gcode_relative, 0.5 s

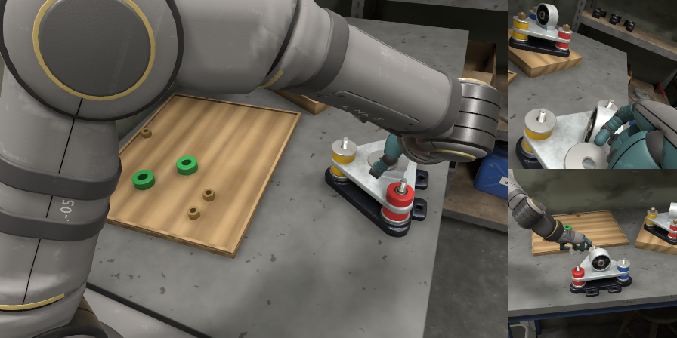R 478 -214 127, 8 40 -91, 98 -19 0, 24, tips 13 14 91, 14 64 91, 5 38 54. Base. Camera 12 -246 516, 66 34 -67, 41 -91 -6

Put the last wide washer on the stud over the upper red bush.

G91 G1 X1.7 Y-22.1 Z-20.5 A0.0 B-0.3 C-1.9 S9.1
M100 (thumb) 0.0 -1.0 0.0
M100 (index) -1.1 0.3 0.2
M100 (middle) 0.0 0.0 0.3
